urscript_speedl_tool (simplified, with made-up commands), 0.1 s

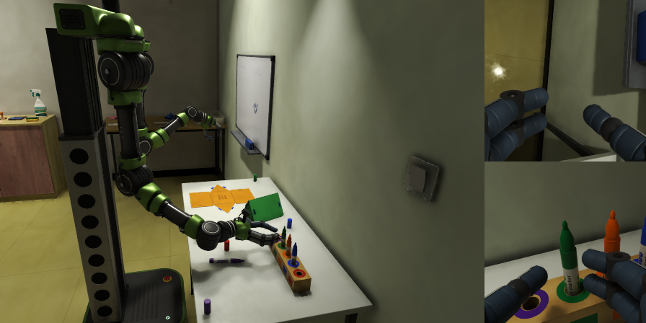R 128 605 924, 99 14 -3, -4 3 -100, 29, tips 0 -24 145, 12 22 147, -12 22 147. L -152 478 1765, 31 84 44, 88 -43 19, 29, tips 0 24 145, 12 -22 146, -12 -22 146. Base. Camera 1458, 1 34 94, 100 -3 0

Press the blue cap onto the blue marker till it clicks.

right: speedl(in_tool([0.008, -0.169, 0.059, -0.29, -1.00, 0.29]), a=5)
right: rq_move(196)
right: set_thumb([0.000, 0.000, 0.000])
right: set_index([0.000, 0.000, 0.000])
right: set_middle([0.000, 0.000, 0.000])
left: speedl(in_tool([0.002, -0.003, -0.002, 0.00, 0.00, 0.00]), a=5)
left: rq_move(196)
left: set_thumb([0.000, 0.000, 0.000])
left: set_index([0.000, 0.000, 0.000])
left: set_middle([0.000, 0.000, 0.000])
set_base([0.000, 0.000, 0.00])
